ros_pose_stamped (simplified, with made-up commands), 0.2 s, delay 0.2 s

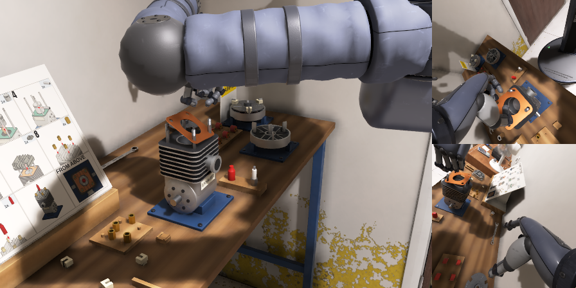R 600 -326 1092, 0 0 -100, 48 88 0, 96, tips 15 -12 123, 24 104 125, 7 106 125, -10 40 66, -21 39 59. L 447 -36 1036, 21 19 -96, 41 87 26, 18, tips 17 -24 106, 17 -71 108, 6 -44 75, -10 -40 66, -22 -39 60. Base. Camera 176 841 1380, 24 -88 -42, -97 -25 -1
right_pose: {position: {x: 0.6002, y: -0.3264, z: 1.0922}, orientation: {x: 0.248, y: 0.969, z: -0.002, w: 0.000}}
right_gripper: {position: 0.0960}
right_thumb: {thumb_x: 0.0153, thumb_y: -0.0121, thumb_z: 0.1227}
right_index: {index_x: 0.0236, index_y: 0.1035, index_z: 0.1251}
right_middle: {middle_x: 0.0065, middle_y: 0.1058, middle_z: 0.1252}
right_ring: {ring_x: -0.0098, ring_y: 0.0404, ring_z: 0.0659}
right_little: {little_x: -0.0210, little_y: 0.0393, little_z: 0.0594}
left_pose: {position: {x: 0.4468, y: -0.0361, z: 1.0365}, orientation: {x: 0.222, y: 0.964, z: 0.119, w: 0.081}}
left_gripper: {position: 0.0184}
left_thumb: {thumb_x: 0.0166, thumb_y: -0.0238, thumb_z: 0.1062}
left_index: {index_x: 0.0169, index_y: -0.0708, index_z: 0.1076}
left_middle: {middle_x: 0.0061, middle_y: -0.0435, middle_z: 0.0745}
left_ring: {ring_x: -0.0099, ring_y: -0.0402, ring_z: 0.0663}
left_little: {little_x: -0.0216, little_y: -0.0390, little_z: 0.0600}
base: {forward: 0.0000, left: 0.0000, turn_left: 0.000}

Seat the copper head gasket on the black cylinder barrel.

right_thumb: {thumb_x: 0.0152, thumb_y: -0.0122, thumb_z: 0.1227}
right_index: {index_x: 0.0237, index_y: 0.1053, index_z: 0.1244}
right_middle: {middle_x: 0.0066, middle_y: 0.1060, middle_z: 0.1253}
right_ring: {ring_x: -0.0098, ring_y: 0.0405, ring_z: 0.0660}
right_little: {little_x: -0.0206, little_y: 0.0393, little_z: 0.0593}
left_pose: {position: {x: 0.4483, y: -0.0452, z: 1.0273}, orientation: {x: 0.272, y: 0.942, z: 0.144, w: 0.136}}
left_thumb: {thumb_x: 0.0167, thumb_y: -0.0243, thumb_z: 0.1062}
left_index: {index_x: 0.0162, index_y: -0.0706, index_z: 0.1077}
left_middle: {middle_x: 0.0060, middle_y: -0.0435, middle_z: 0.0746}
left_ring: {ring_x: -0.0100, ring_y: -0.0402, ring_z: 0.0658}
left_little: {little_x: -0.0208, little_y: -0.0390, little_z: 0.0599}
base: {forward: 0.0001, left: 0.0000, turn_left: 0.000}
